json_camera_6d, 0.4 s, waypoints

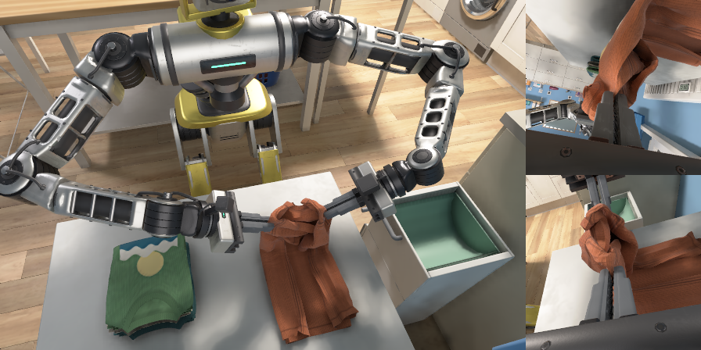R 7 101 675, 85 13 50, 22 79 -58, 4. L 140 77 696, -86 45 23, 25 78 -58, 3. Base. Camera 1439, 1 -62 -79
{"right": {"position": [0.007, 0.101, 0.675], "rotation": [0.472, -0.605, -0.642, 0.217, 0.785, -0.580], "gripper": 0.004}, "left": {"position": [0.140, 0.077, 0.696], "rotation": [0.443, 0.439, 0.782, 0.252, 0.776, -0.579], "gripper": 0.003}, "base": [0.000, 0.000, 0.000]}

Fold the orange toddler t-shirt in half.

{"right": {"position": [0.017, 0.127, 0.661], "rotation": [0.509, -0.420, -0.751, 0.109, 0.897, -0.428], "gripper": 0.006}, "left": {"position": [0.145, 0.104, 0.681], "rotation": [0.373, 0.254, 0.892, 0.344, 0.855, -0.387], "gripper": 0.000}, "base": [0.001, 0.000, 0.000]}
